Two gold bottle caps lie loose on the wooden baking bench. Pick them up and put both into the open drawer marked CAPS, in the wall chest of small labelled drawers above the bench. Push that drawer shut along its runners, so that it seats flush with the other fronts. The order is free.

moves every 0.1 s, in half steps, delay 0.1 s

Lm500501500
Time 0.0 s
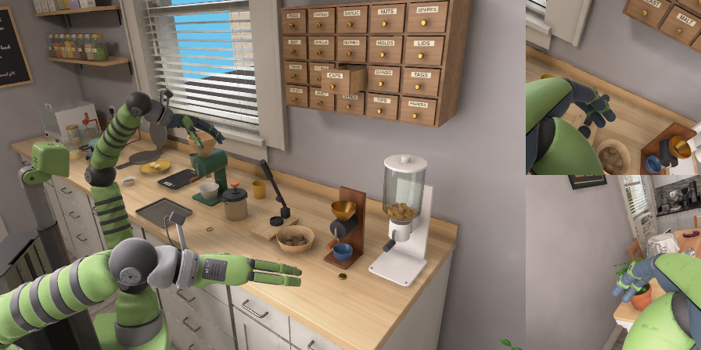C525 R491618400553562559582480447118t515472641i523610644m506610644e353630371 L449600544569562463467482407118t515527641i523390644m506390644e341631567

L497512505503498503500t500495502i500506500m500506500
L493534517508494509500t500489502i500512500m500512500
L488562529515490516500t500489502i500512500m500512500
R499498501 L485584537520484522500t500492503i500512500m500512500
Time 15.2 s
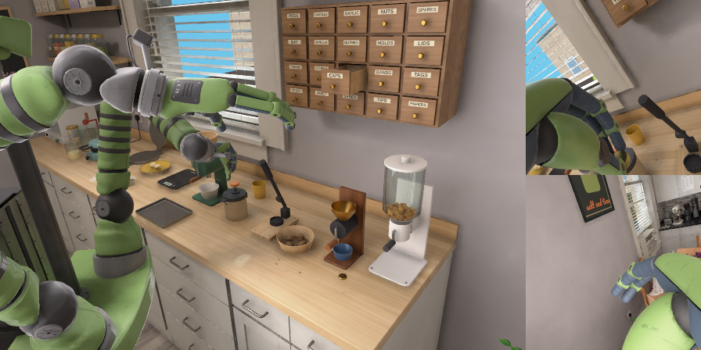C525 R491543400552562559582480447118t515472641i523610644m506610644e353554371 L461628545512591539475541412029t515480647i523436643m506436644e379549556

hold
L514480504502502493500
L532462506505506485500
L555440507507510478500
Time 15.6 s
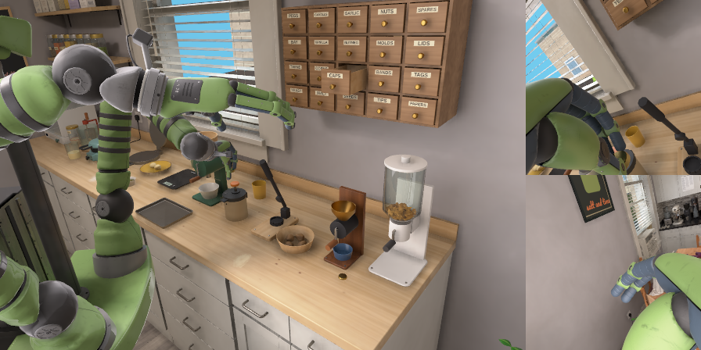C525 R491543400553562559582480447118t515472641i523610644m506610644e353554371 L462627545512591539475541412029t515480647i523436643m506436644e379549556

L568426507507512475500
L579416504507512475500
L582412502506510476500
L585412499504510480500
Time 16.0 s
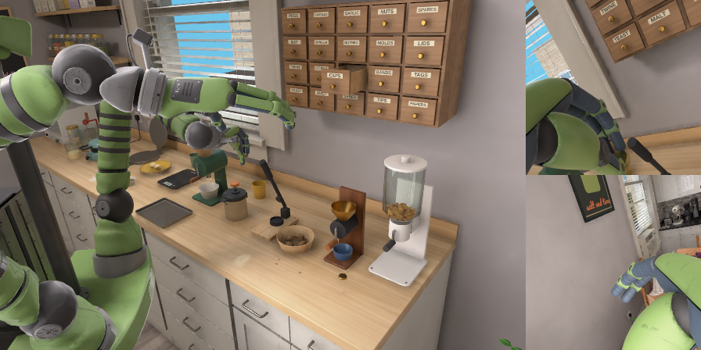C525 R491543400553562559582480447118t515472641i523610644m506610644e353554371 L476613546529586542476549416029t515480647i523436643m506436644e379549557

L585410496501508483500
L585410496499508484500
L585410496496506487500
L585408499496506490500
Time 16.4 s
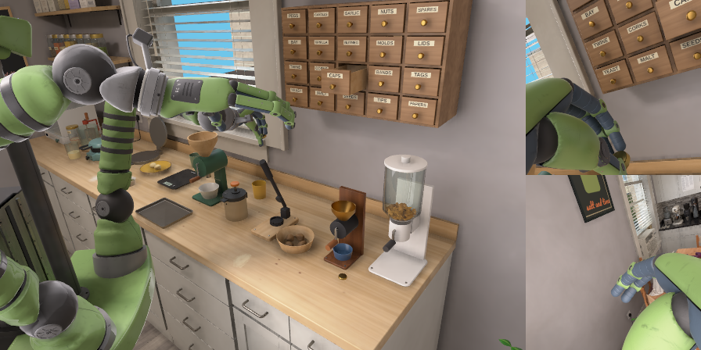C525 R491543400553562559582480447118t515472641i523610644m506610644e353554371 L493597546539582541477552418029t515480647i523436643m506436644e384550555

L584408500493506493500
L585408505493508493500
L584406510492508494500
L584408519491508492500
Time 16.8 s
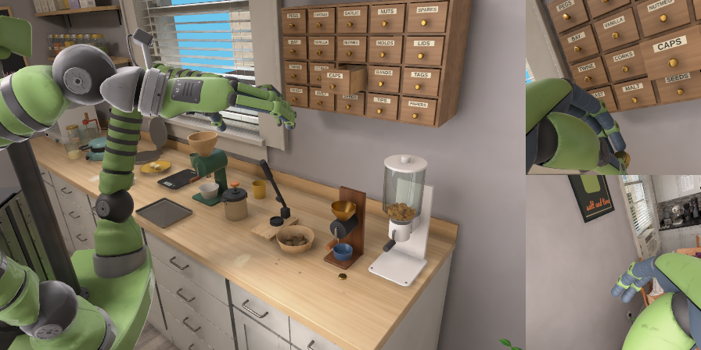C525 R491543400553562559582480447118t515472641i523610644m506610644e353554371 L509581545544582536476549416029t515480647i523436643m506436644e392551552

L582408526489508494500
L580410536489510491500
L578412545489510491500
L575414557489512488500
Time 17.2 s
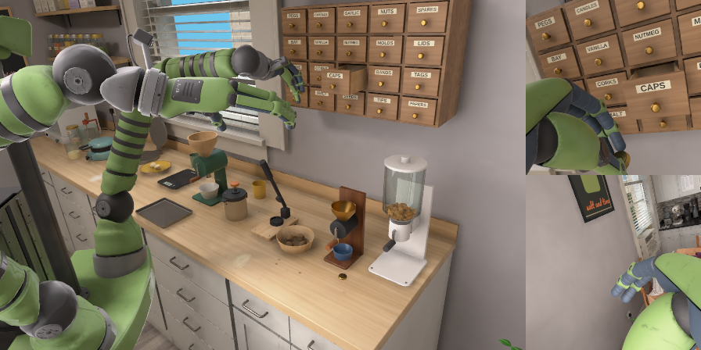C525 R491543400553562559582480447118t515472641i523610644m506610644e353554371 L522567549547583529473545415029t515480647i523436643m506436644e402554549

L572418565489514488500
L564424569492514485500
L556434571492514485500
L543448563494512484500
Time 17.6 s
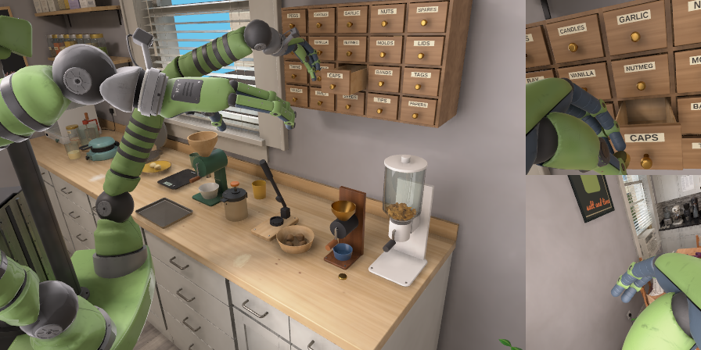C525 R491543400553562559582480447118t515472641i523610644m506610644e353554371 L536553559554582519469541414029t515480647i523436643m506436644e412559548

L532460554495508486500t501497500
L517476533
L506488516499502496500
hold
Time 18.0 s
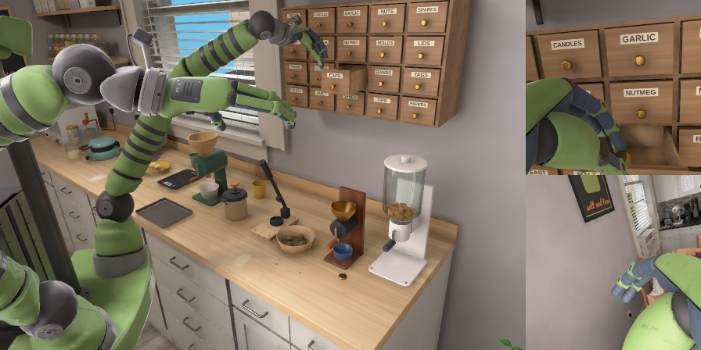C525 R491543400553562559582480447118t515472641i523610644m506610644e353554371 L544545568561578513467540415029t516479647i523436643m506436644e418562548

hold
L494498500501500499500
hold
hold
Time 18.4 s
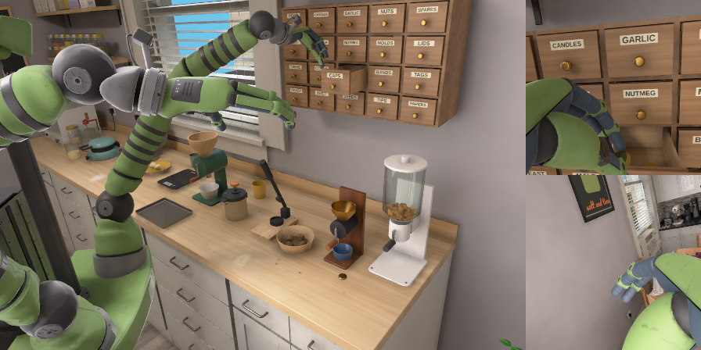C525 R491543400552562559582480447118t515472641i523610644m506610644e353554371 L544545569562578513467541415029t516479647i523436643m506436644e418562549

L497498500
R497498500 L500498503499500499500
L503498519496496493500
L508498539494494484500
